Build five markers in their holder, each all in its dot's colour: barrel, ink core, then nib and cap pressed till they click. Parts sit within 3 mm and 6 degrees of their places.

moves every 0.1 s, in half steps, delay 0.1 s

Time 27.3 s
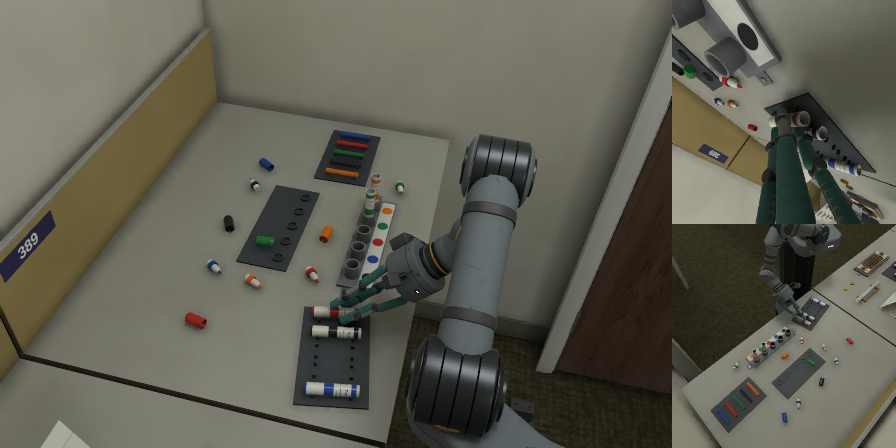C541 R509728451427568505568573495026e556624423

R504464544514474462500
R506464564518472455500
R507464574523472451500
R507466577526472450500
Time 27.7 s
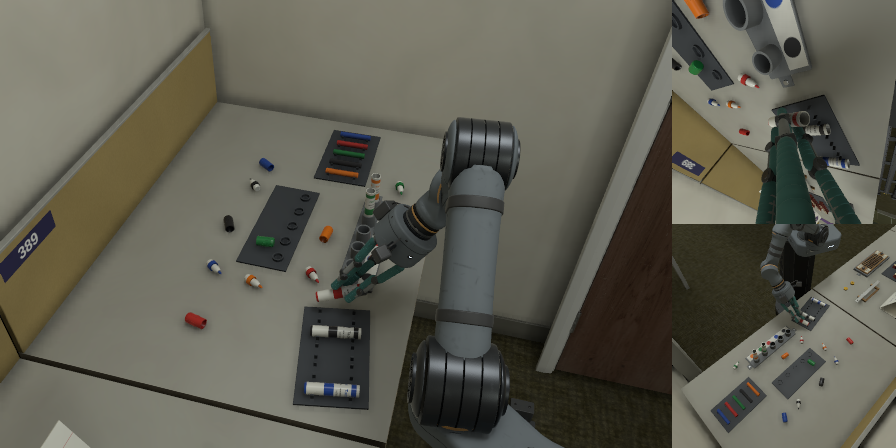C541 R510719460445584501583554514026e546615419

R506468576524474449500
R504470575523478451500
R505474573524480449500
R507480570524482449500
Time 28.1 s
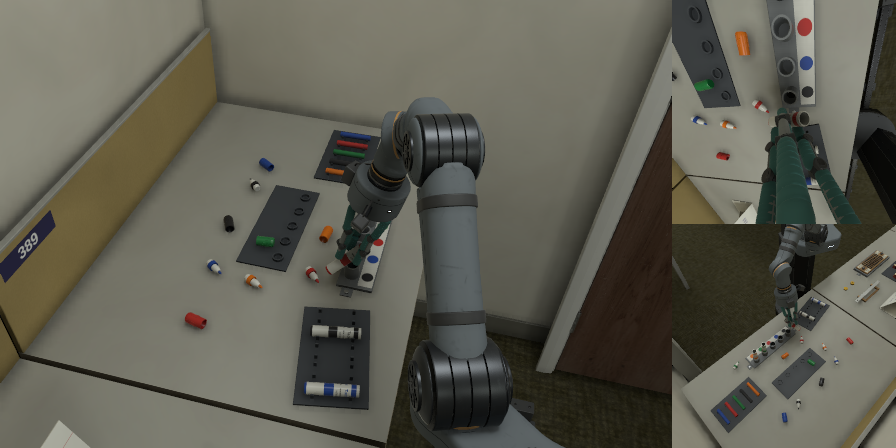C541 R511712476478597509591517537026e533613418

R509484566522484448500
R512488566522486448500
R516494563522486448500
R518500560521488445500
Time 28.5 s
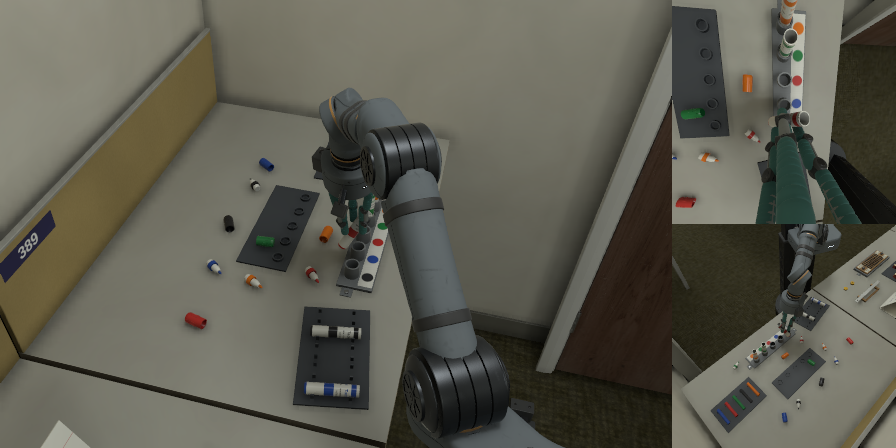C541 R513708491513596524585477548026e521620419

R516506554521488445500
R514508546519490449500
R511510532515492460500
R505512515508496475500
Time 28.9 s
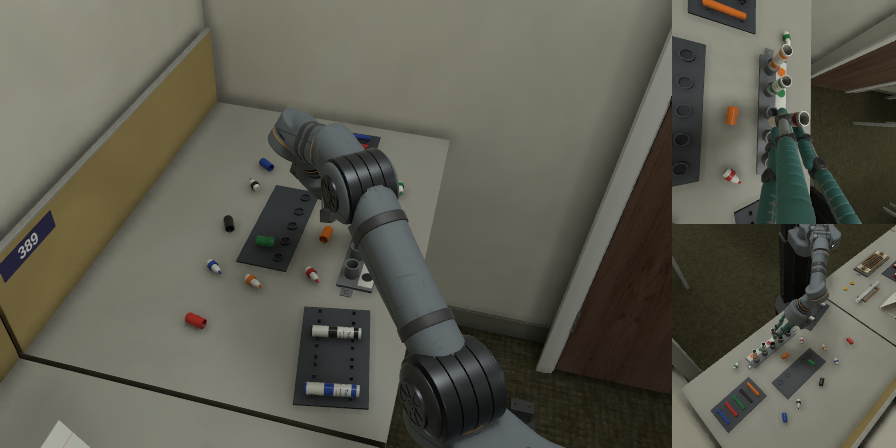C541 R516708503545580539565441548026e509634422

R503512502503498488500
hold
hold
hold
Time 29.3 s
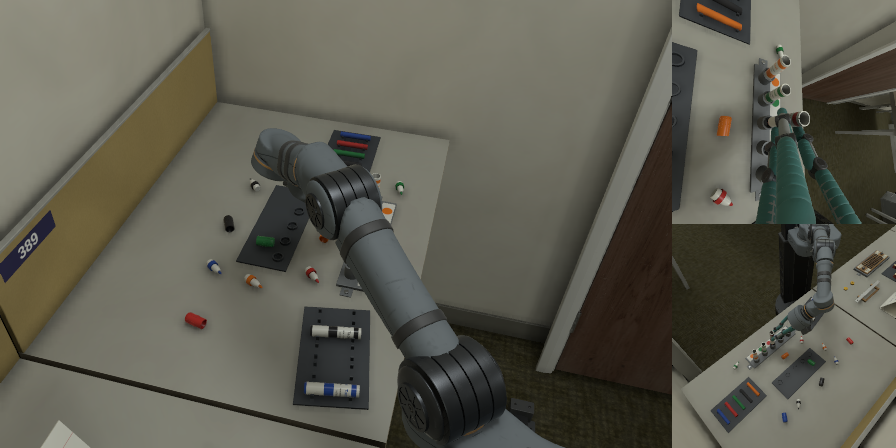C541 R516709505553573544556431546026e505639423

hold
hold
R501508498501500503500
R499516497501500505500
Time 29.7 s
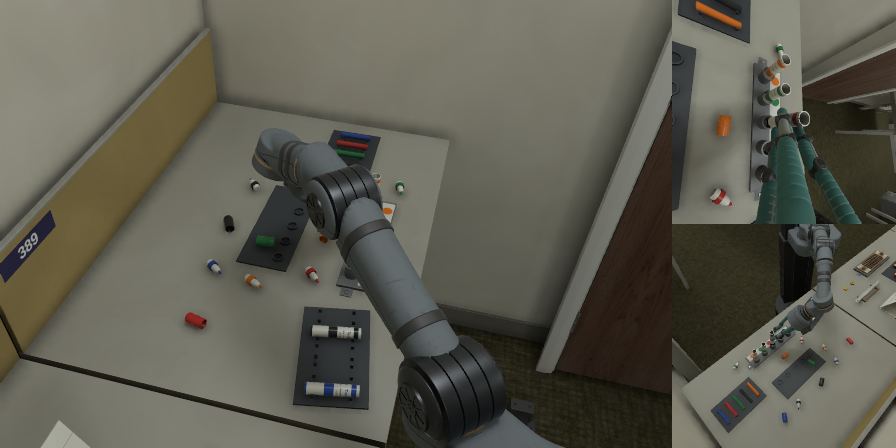C541 R517710505553573543556432546026e505639423

R498522499
R497526501
R499532502
R500534500
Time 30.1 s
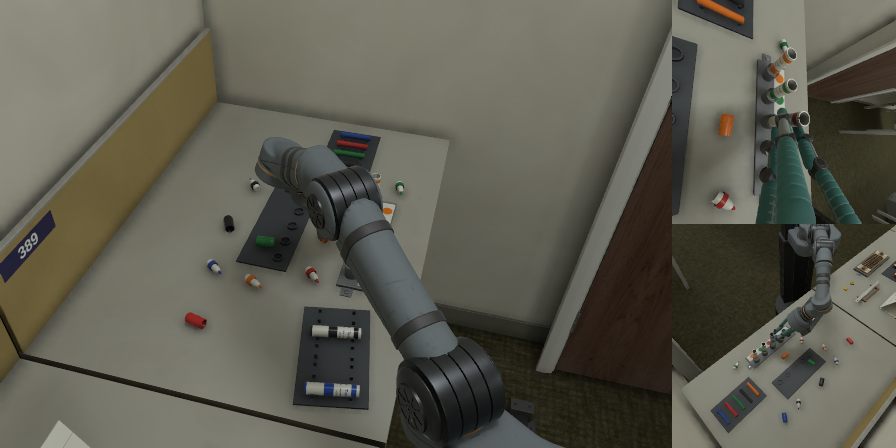C541 R517715504551574544558433546026e505640423

R500526500
R500518500
R500510500
hold
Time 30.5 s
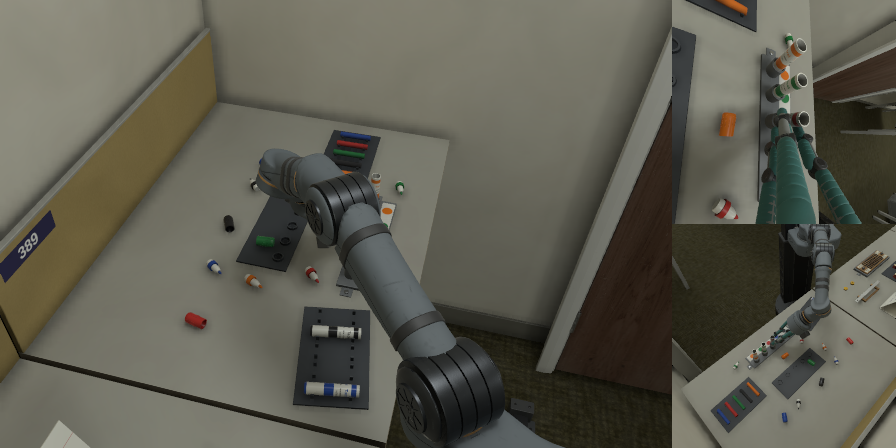C541 R517720504551574544558433546026e504643424

hold
R500500500500500500510
R500500500500500500509
hold
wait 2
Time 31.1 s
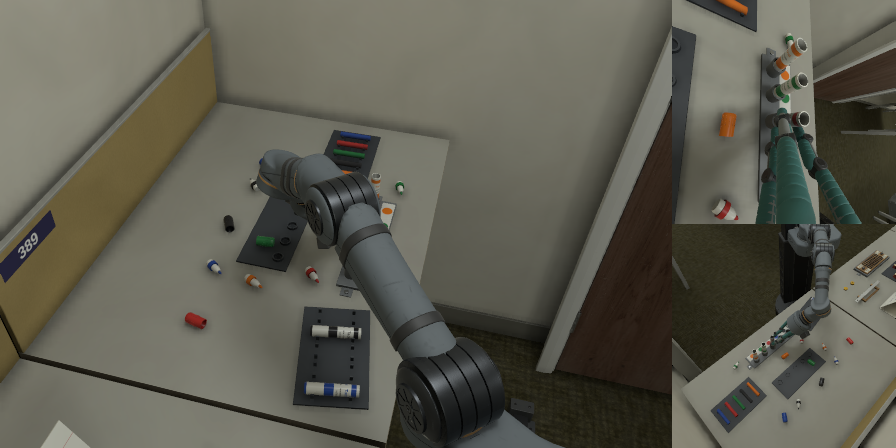C541 R517720504551574544558433546028e504643424

hold
R495494497
R486482489
R484476476495506509500
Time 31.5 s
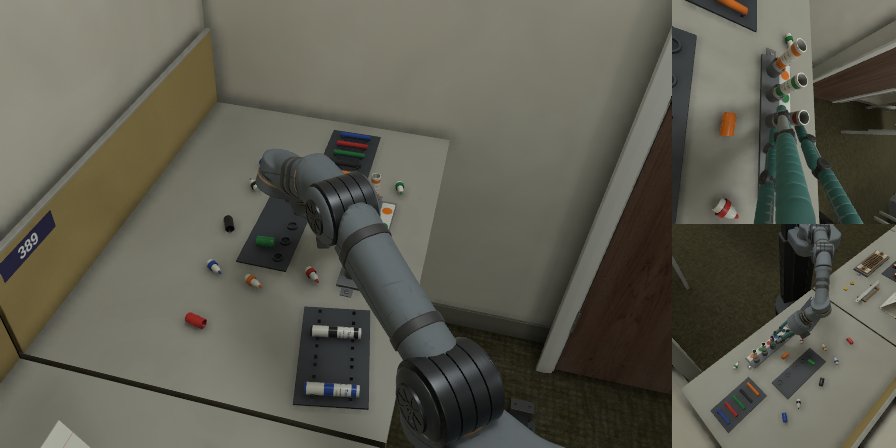C541 R516719504551574544558433546035e504643423

R491480462487518522500
R500490446478526536500
R504500432473530545500
R506506420471530548497
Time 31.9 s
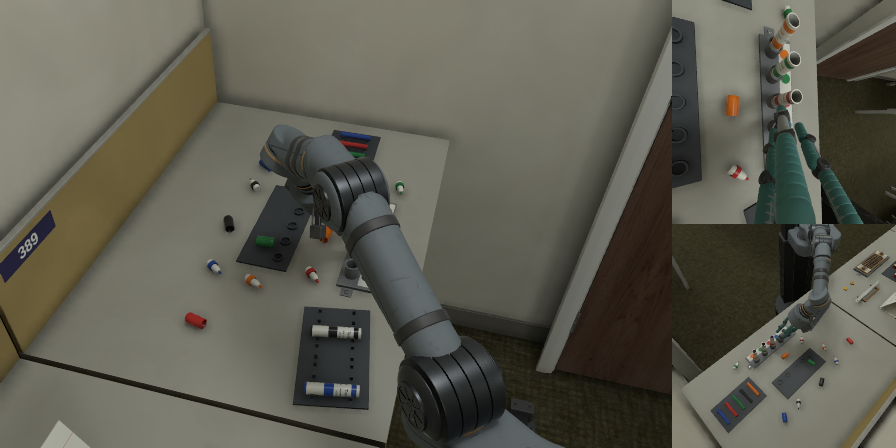C541 R514716495541586529575450544035e507636422

R509508412472528551500
R510510406472526553497
R510512399472524553500
R510512391475522553500
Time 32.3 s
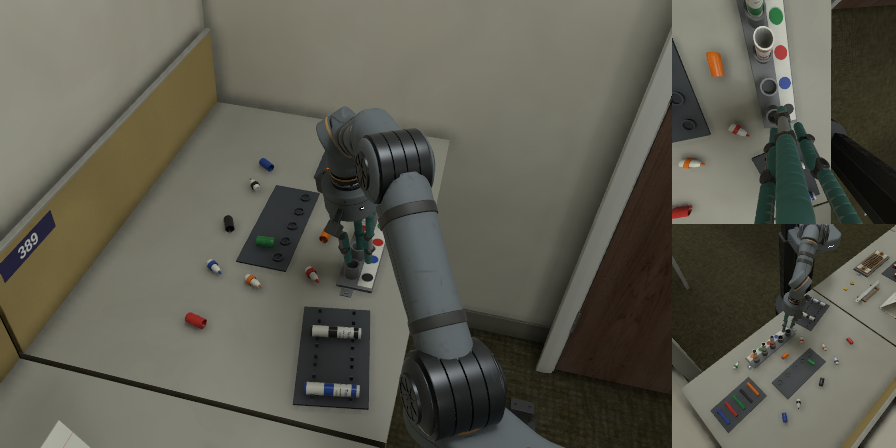C541 R515717476509599506594489533032e521621420

R508512386481520551500e571452464
R507512380484520549500e564460459
R503510376487520548500e563468461
R500508376489518545500
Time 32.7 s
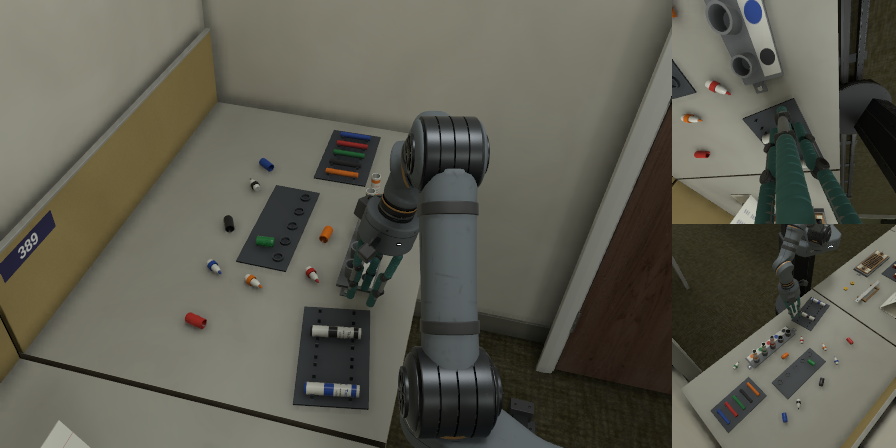C541 R517720451473596496594527519032e535611412

R501508379490518540500
R498504380491518539500
R496502383493518538500
R496500395496516537500e573520479
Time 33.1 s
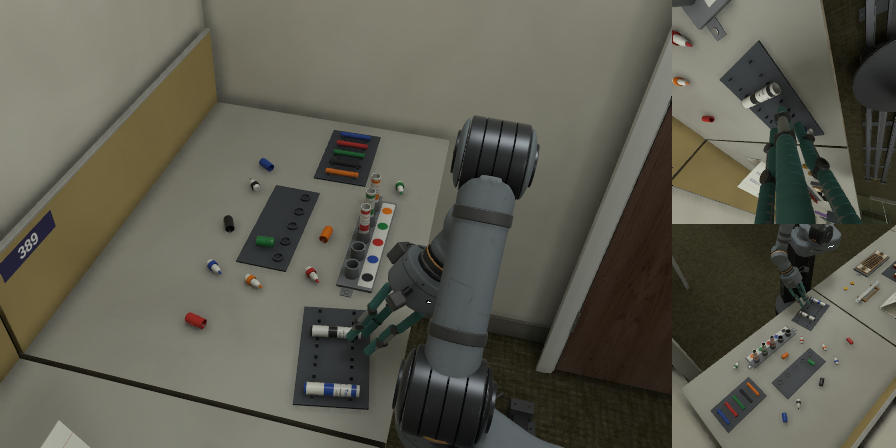C541 R517722426446584497584554505032e548606404

R494500410499514537500e575534477
R492502437500510528500
R492504467500506516500
R494506491499502506500
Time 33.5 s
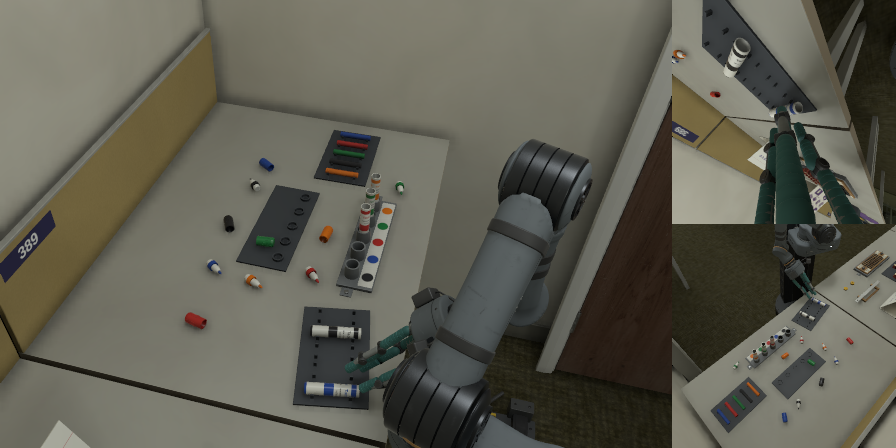C541 R516722409428569503569572498032e562612399

Re497508493
hold
hold
hold
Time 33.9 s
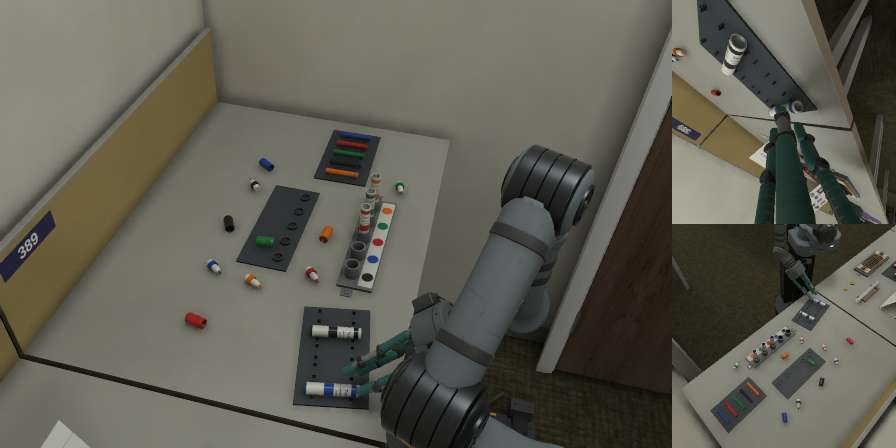C541 R515723409427568503568573497032e564614399

R487512499500502500500
R472526500500504500500
R465532500
R467530501
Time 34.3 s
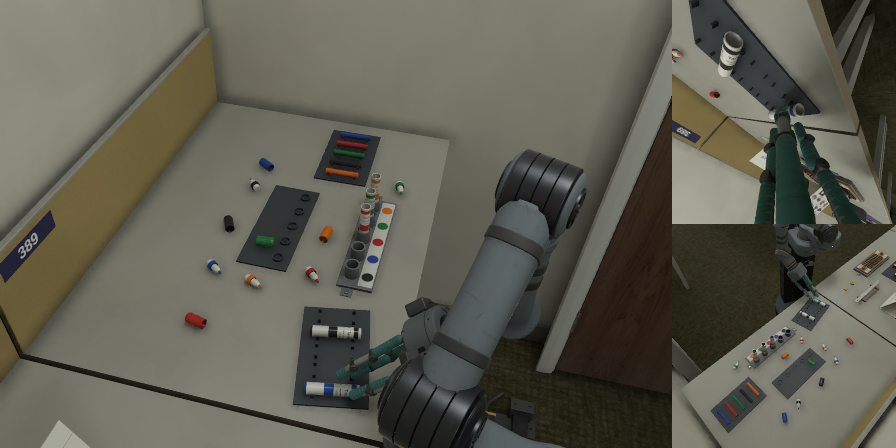C541 R511726409427568504568573496032e563616400

R477522500
R486514501500502500491
hold
hold
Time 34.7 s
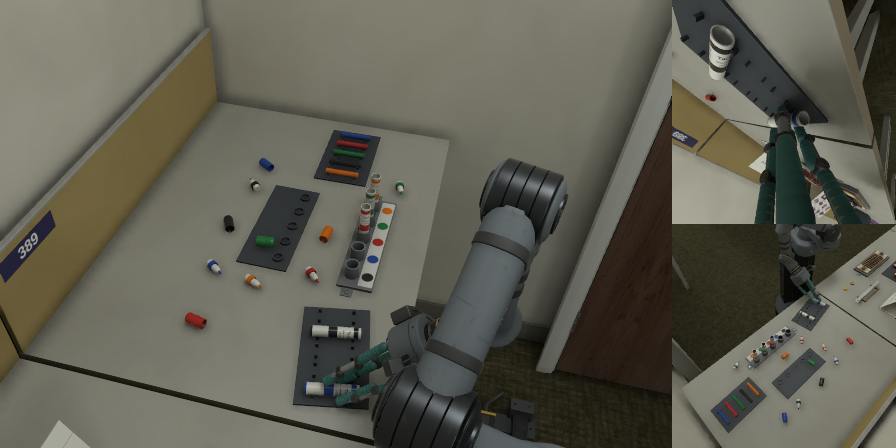C541 R507730409427568505568573495030e559621402

hold
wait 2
R500498500
R500484500500500500506
R501468503501498498500
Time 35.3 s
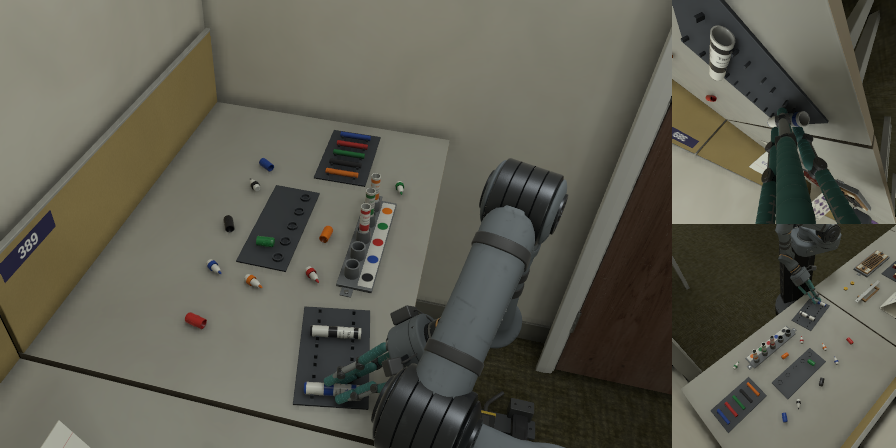C541 R507730409427568505568573495026e559621402

R503462518504488489500e455452466
R506464541509478477500
R509466566512470468500
R514466588517466461500
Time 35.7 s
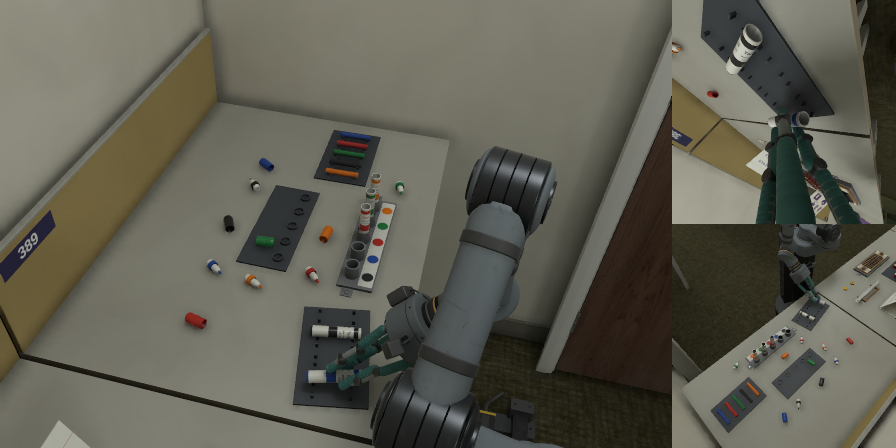C541 R507723413433574501574567504025e550611397

R515468598519468458500
R512472601520472459500
R509474601521474457500
R508476598521476457500
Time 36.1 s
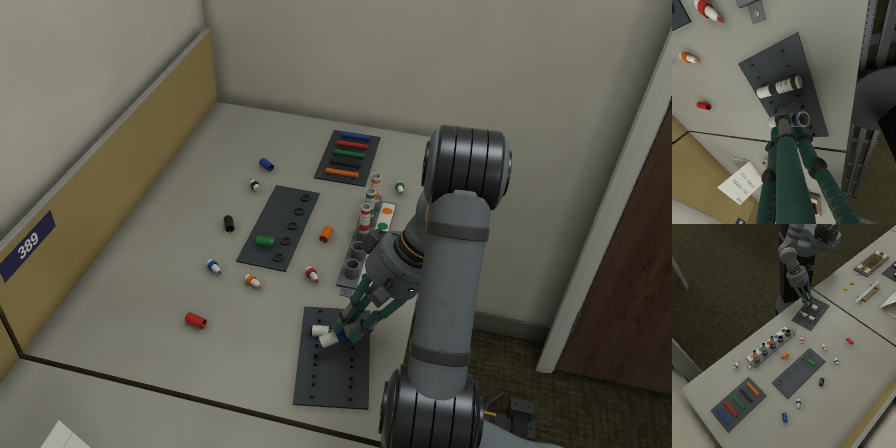C541 R510716433459591498587540530025e536604396

R507476597522478455500
R505480596522480455500
R504482594522484455500
R503486591522488455500
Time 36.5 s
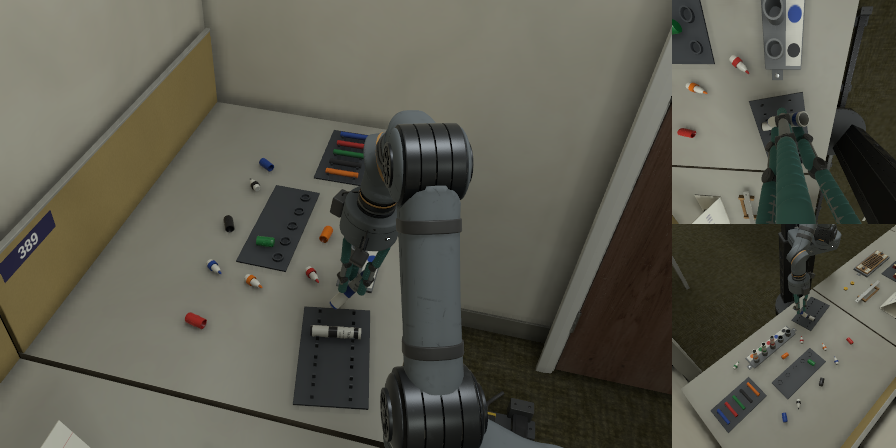C541 R512710454490599508587505549025e525605399

R503488591522490455500
R505492589523492453500
R506498587525492452500
R506504583526494453500
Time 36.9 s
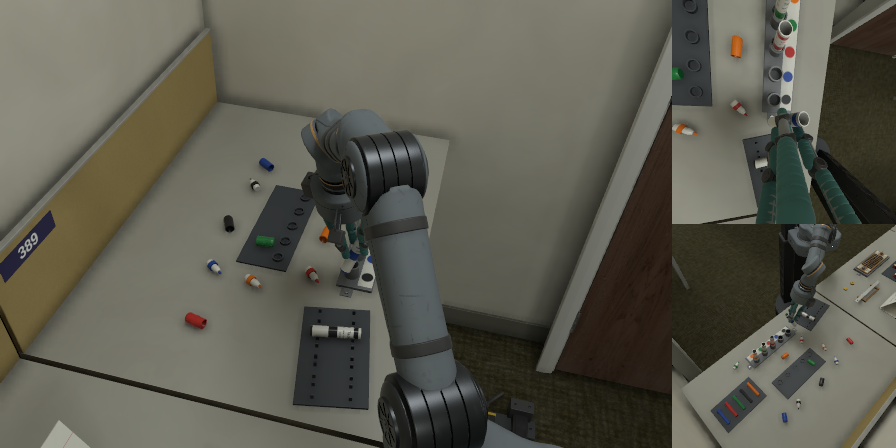C541 R512707474521595523579469553025e514614405

R506510571526496453500
R505514557523496458500
R502514532515496472500
R504514509507498485500
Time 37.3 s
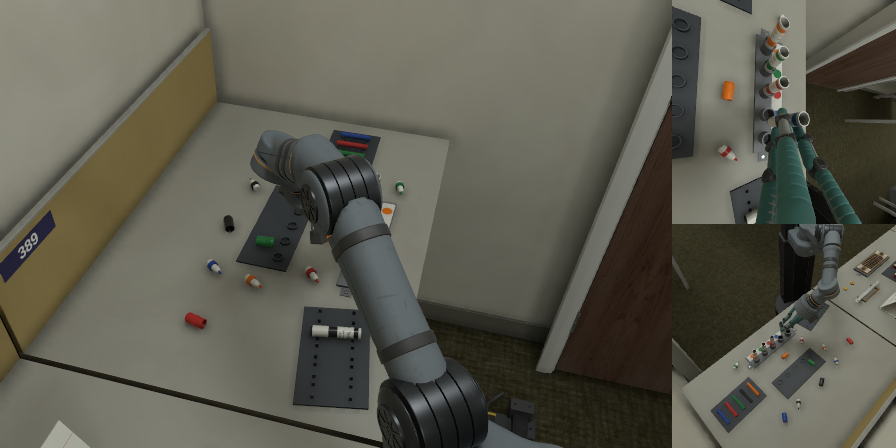C541 R513708490549578540562437547025e502629412

hold
hold
hold
hold
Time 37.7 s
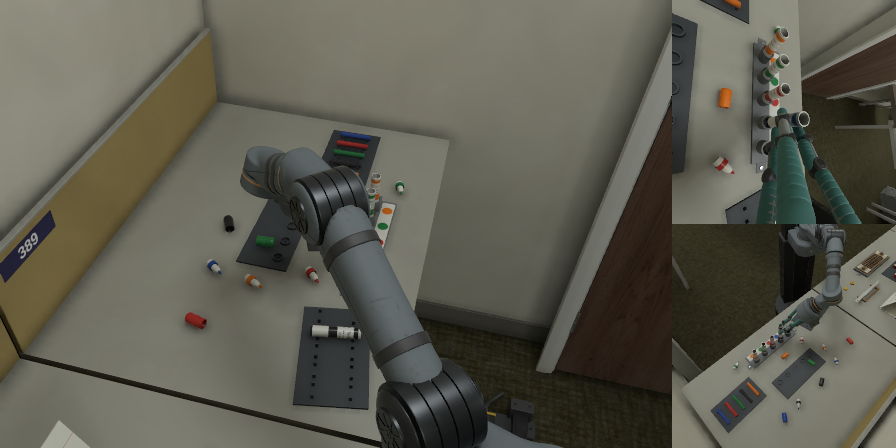C541 R513709491553573543557432546025e499632412

hold
hold
hold
R501502498
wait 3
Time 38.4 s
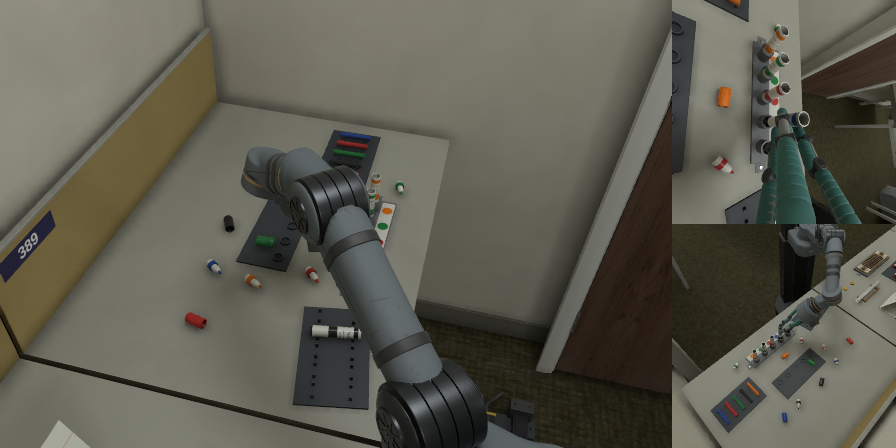C541 R514710491553573542557432546025e500632412

R499506502501500503500
R499514502502500504500
R500522500
R498526499
R497530501
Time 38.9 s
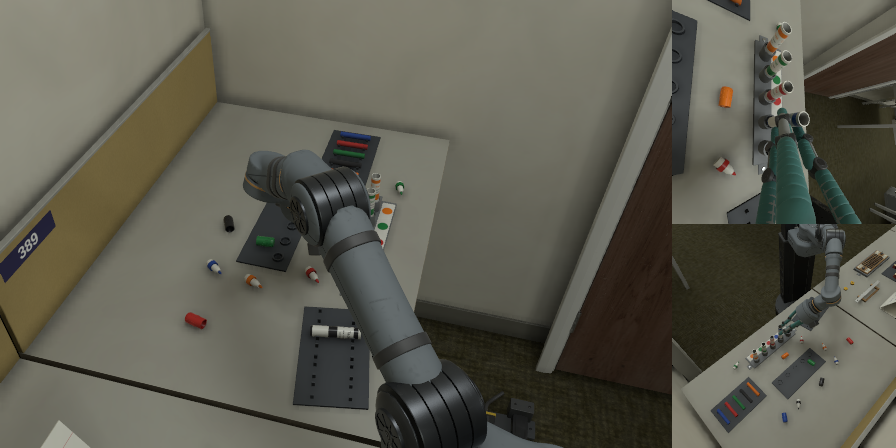C541 R514712491552574543558432545025e500633412

R500532500
R500526500
R500518500
R498510499
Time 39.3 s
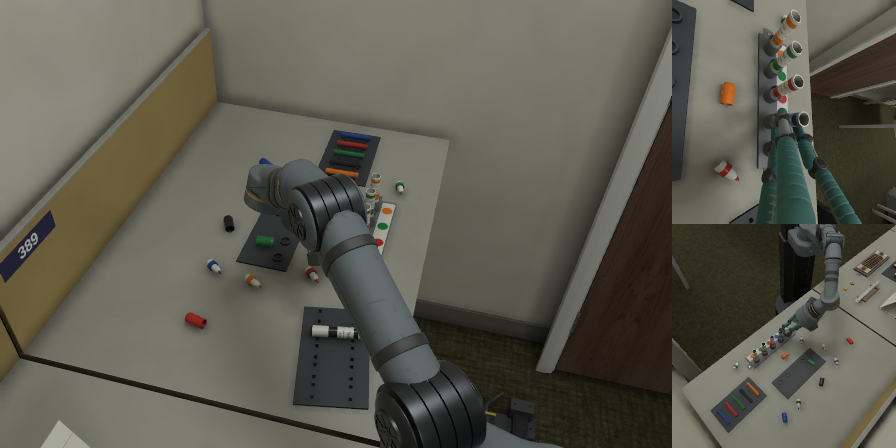C541 R513719491552574543558432545025e499636413

hold
R500500500
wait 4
R499498502
hold
hold
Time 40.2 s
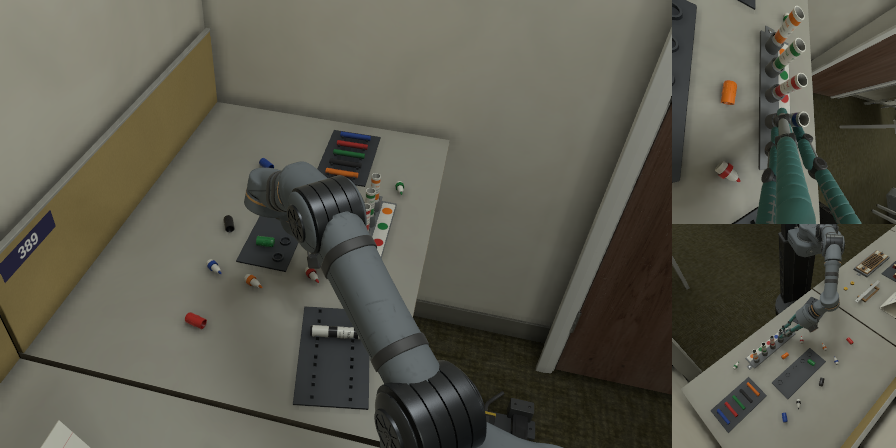C541 R513720491552574543558432545025e499637413

hold
R500500500500500500510
R500500500500500500509
hold
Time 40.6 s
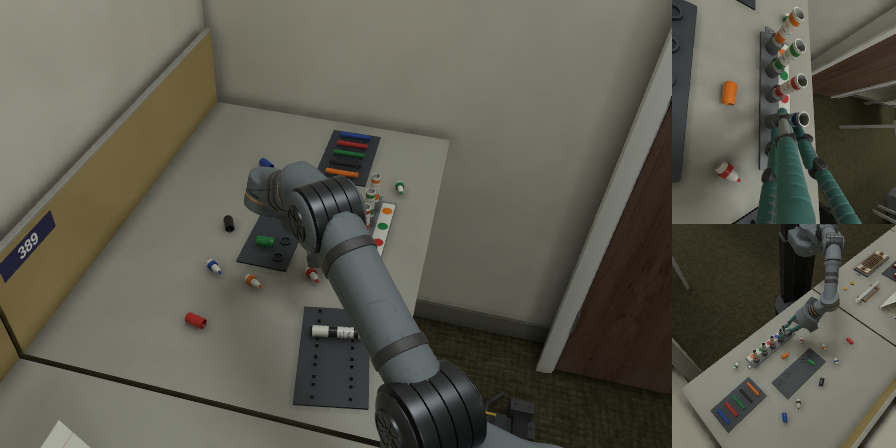C541 R513720491552574543558432545027e499637413

hold
R495494497
R486482489
R483478478495502509500
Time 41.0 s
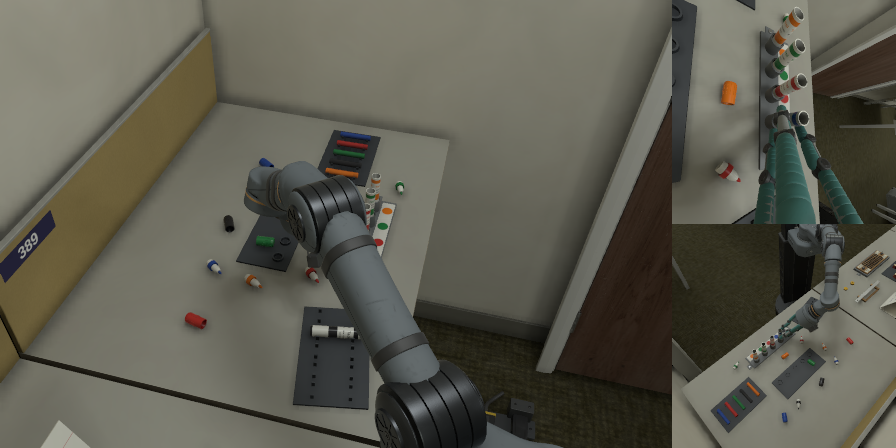C541 R513719491552574543558432545035e499637413

R490482470487508525500
R502492462482512538500
R507498453477514547500
R508502444474516550497
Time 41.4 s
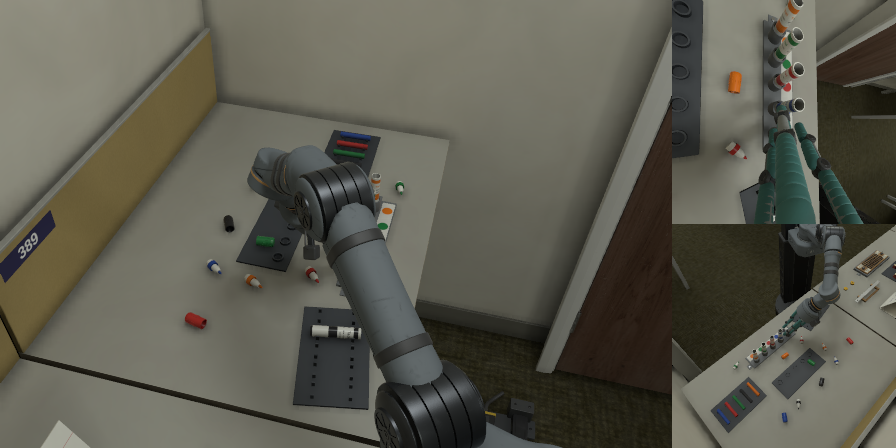C541 R510716485542584535570446547035e503628411

R509502442476518551500
R510504441476518551500e573458495
R513504440476518551500e575466496
R512506437478520552500
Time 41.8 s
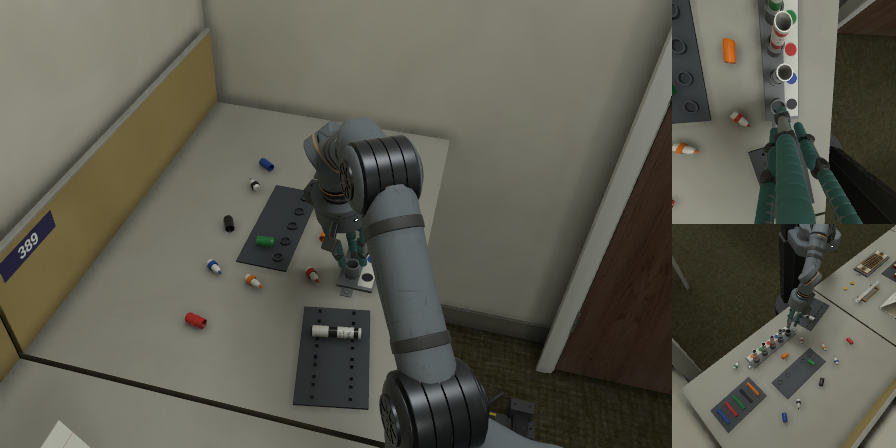C541 R512716473512598517588482543032e517617410

R512508435478522552500
R512510435478524552500
R510510433480526553500
R512510435481526554500
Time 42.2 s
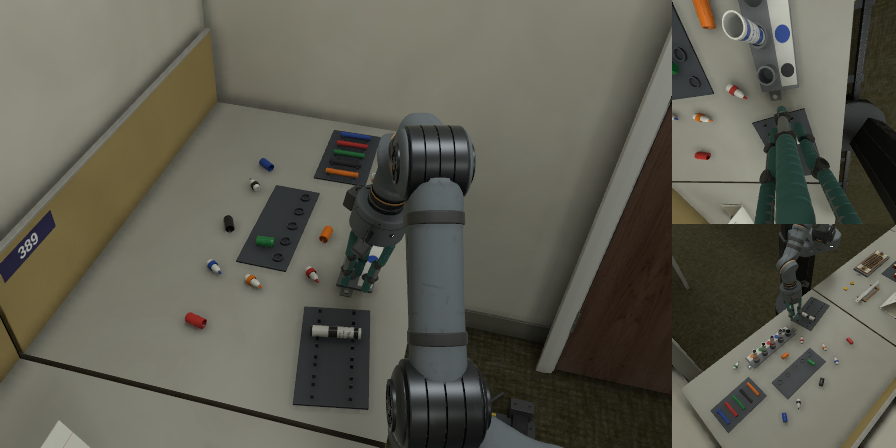C541 R514718459476597503593522529032e532612409

R510512433481526554500
R508512440482526552500
R506512448486524550500
R504512463490520540500
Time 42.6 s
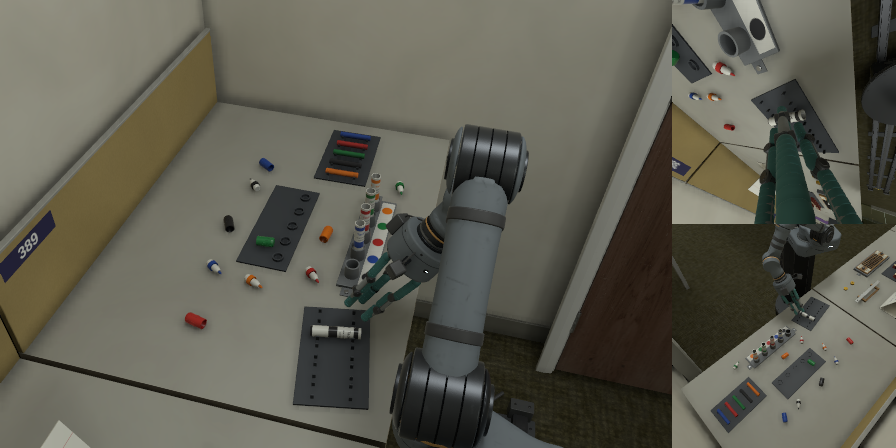C541 R516720446442581500581558507032e549614410

R499508483495512523500
R496506495498504508500
hold
hold
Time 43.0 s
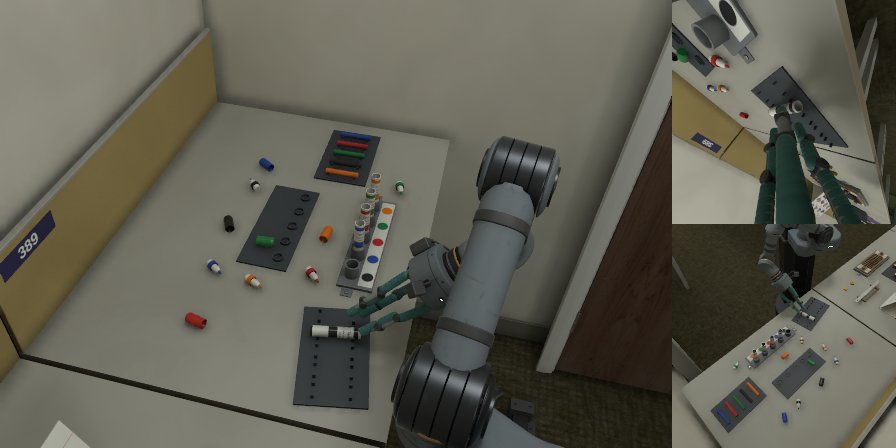C541 R517722440427568504568573498032e559619413

R500500500500500500500
R500500500
hold
R493508500500502500500
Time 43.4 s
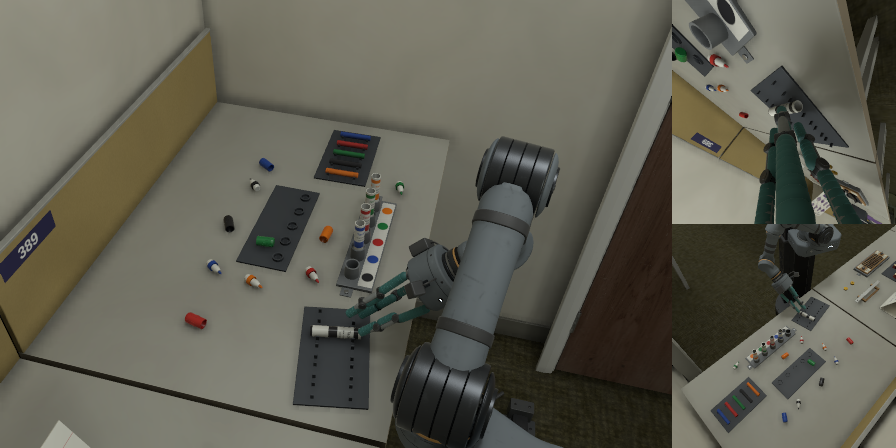C541 R516722440427568503568573497032e559620413

R478520501500504500500
R468528499500504500500
R465532500
R471526501
